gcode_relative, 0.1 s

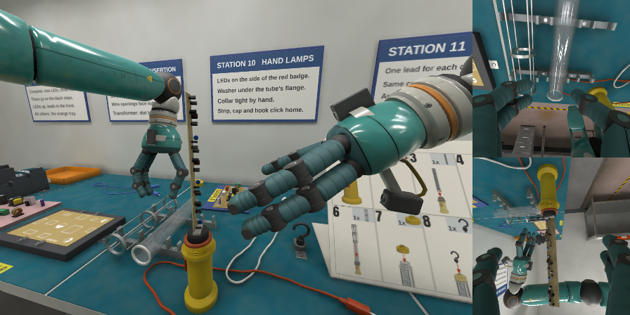R 399 -38 209, 26 83 -50, -95 30 0, 126, tips 0 -75 145, 12 74 147, -12 74 147. L 564 171 131, -23 5 -97, -21 -98 0, 50, tips 0 35 146, 12 -33 146, -12 -32 146. Base. Camera 201 -1 283, 98 -1 -20, -1 -100 0

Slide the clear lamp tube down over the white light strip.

T2 G91 G1 X-0.3 Y-0.1 Z-1.1 A0.0 B0.0 C0.0 S49.7
